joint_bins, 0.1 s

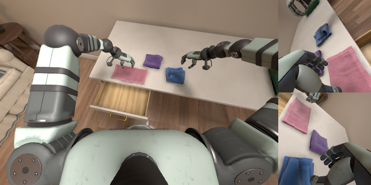R joints 133 50 17 96 10 -22 -82, 532 -301 1001, 0 1 -100, 70 71 1, 37, tips 13 15 104, 18 64 105, 3 64 105, -10 64 102. L joints 110 0 -4 68 -47 -27 -55, 566 79 943, 0 0 -100, -13 99 0, 52, tips 13 -7 105, 18 -72 105, 4 -72 105, -11 -72 102. Torso joints 801. Base. Head 0 66. Camera 115 -2 1510, 40 0 -91, 0 -100 0

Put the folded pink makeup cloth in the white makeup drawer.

128 128 128 128 128 128 128 116 128 128 128 128 128 128 128 128 128 128 128 128 119 130 134 108 122 110 127 165 128 128 128 128 128 128 128 128 128 128 128 128 128 128 128 128 128 128
